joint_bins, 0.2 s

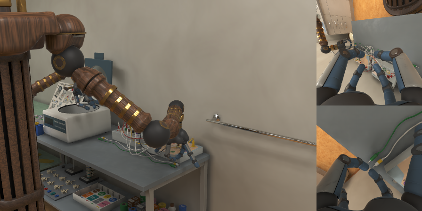R joints 66 51 -93 100 52 -94 35, 626 -337 46, 0 0 -100, 100 -2 0, 5, tips 0 -15 161, 143 0 160, 0 10 159, -140 0 163. L joints 83 48 -81 122 94 -91 -8, 521 227 277, 0 -71 -71, -70 50 -50, 45, tips 0 32 179, 32 0 179, 0 -32 179, -32 0 179. Torso joints 432. Base. Camera -650 -1413 755, 71 66 -24, 68 -73 -1

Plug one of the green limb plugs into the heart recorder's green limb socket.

128 128 127 127 128 129 126 15 128 128 128 128 128 128 128 127 128 129 128 129 128 128 128 128 128 128 128 59 128 128 128 128 128 128 128 128 128 128 128 128 128 128 128 128
